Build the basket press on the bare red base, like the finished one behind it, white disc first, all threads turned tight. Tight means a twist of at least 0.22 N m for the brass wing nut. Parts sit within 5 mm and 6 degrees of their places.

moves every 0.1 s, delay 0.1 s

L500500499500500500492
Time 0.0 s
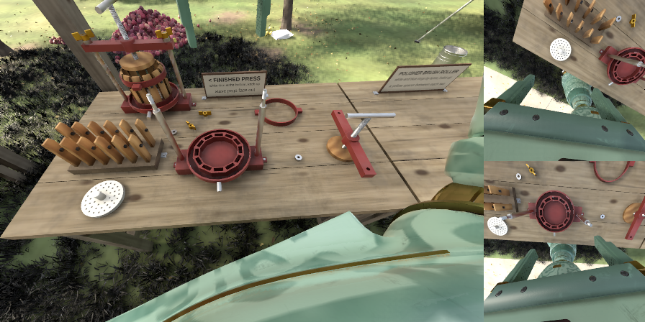C556 R495530333500600501593500537110e563491317 L396538297500600499593500537110e380499228 E479556

R505501501500501500500 L500505500502502500500
R513504504500502500500 L499513501504504500472
R525508510500504500500 L497525503508507500500
R537512516500507500500 L495539505513512499479
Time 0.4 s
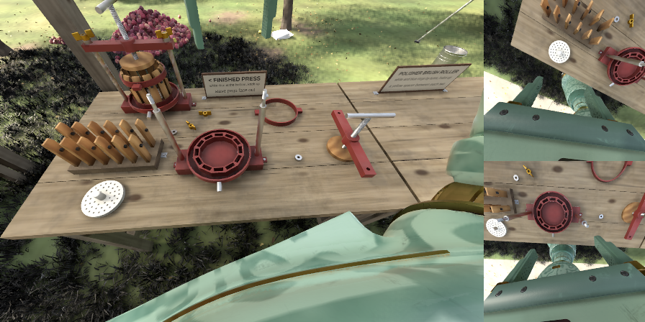C556 R497531334500600501594500535110e566492317 L396540297500600502594499535080e378501227 E479556

R545515519500512500500 L494547505517515500500
R546516520500518500500 L494549505518516501489
R547516520500525500500 L494549505517514502500
R547516520499530499500 L493549505515511503500
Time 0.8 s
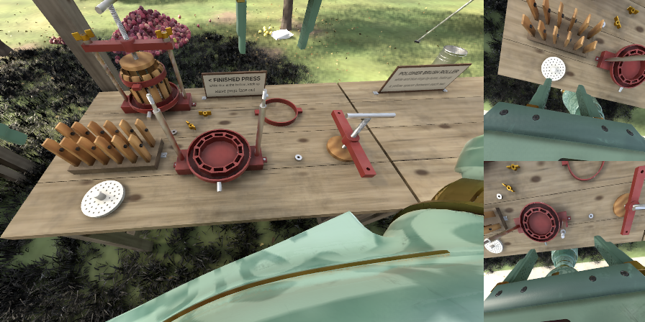C556 R518539344499600501599500512110e582498317 L393563300503596528599494511048e369519218 E479556

R547516520499531499500 L493551504512509502500
R547516520500529499500 L493551503509507502500
R546516519500526499500 L493550502507506502500
R546516520500524500500 L493551501506505502497
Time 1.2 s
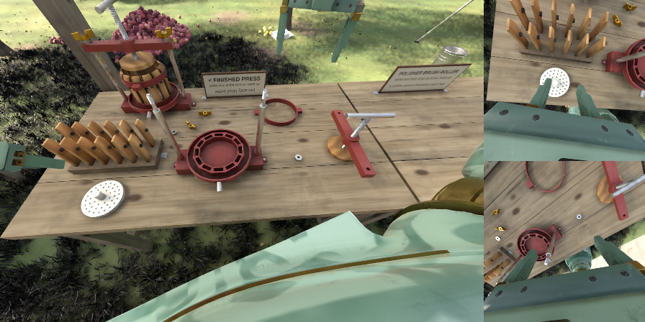C556 R539546353500600500595500467110e596505314 L390585301504590543600497497048e367532209 E479556

R538513517501519500500 L494551501505503501500e500512497
R527509511501512499500 L495550502504502501500
R515504506500507499500 L496542501503502501500
L497529500502501501500
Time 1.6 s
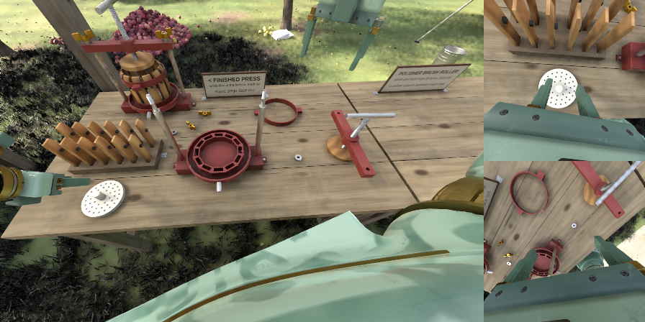C556 R553552359500600500583500445110e605511311 L388607302505587549600500491045e367539208 E479556

L499516500
L500506499
L500501499
hold
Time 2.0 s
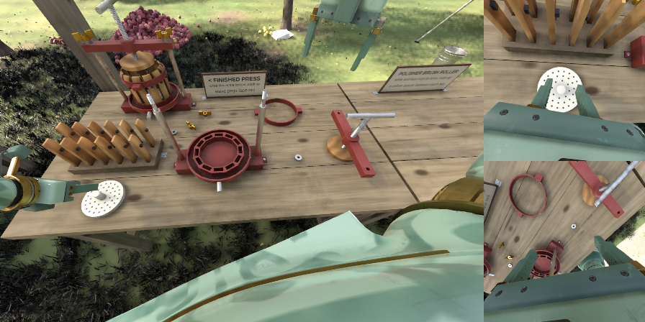C556 R554552360500600500582500443110e605511311 L387613302505587550600500490045e367541209 E479556

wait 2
L500509499
L500519499
L499526500500500499500
L499528499
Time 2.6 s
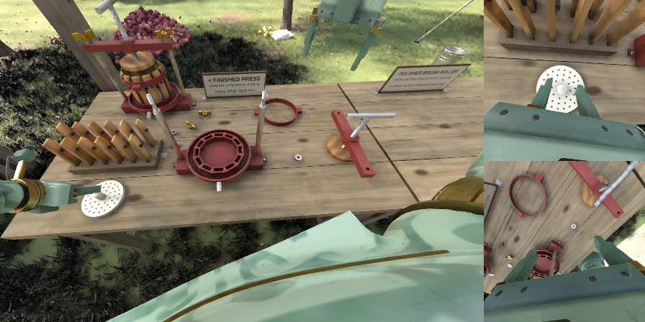C556 R554551360500600500583500444110e605511311 L387618302505587550600500490045e367543210 E479556

L500524499
L500517499
L500509499
hold
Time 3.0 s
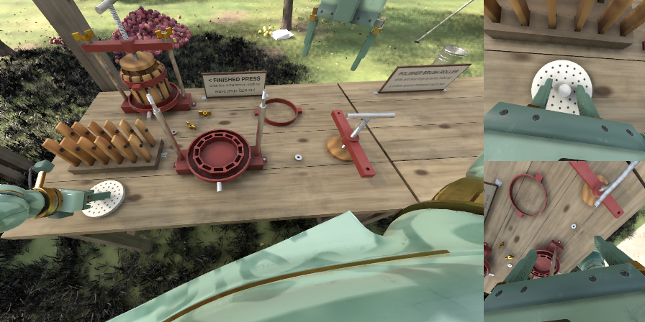C556 R554551360500600500583500444110e605511311 L387628302506587550600499490045e367546213 E479556

L501500500
L501499500500500500460
L500499500500500500460
L500499499500500500471
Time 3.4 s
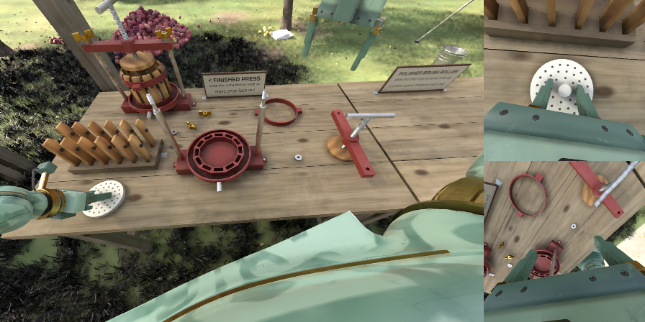C556 R554551360500600500583500444110e605511311 L387629302505587550600499490028e367547213 E479556

hold
L500498500
L500490500
L504480500
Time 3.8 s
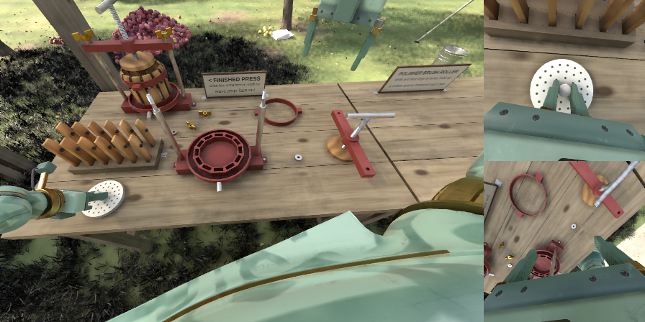C556 R554551360500600500583500444110e605511311 L387629302506587550600499490021e368547213 E479556

L518472502e499489501
L533468503
R501500500 L544472505
L550479506
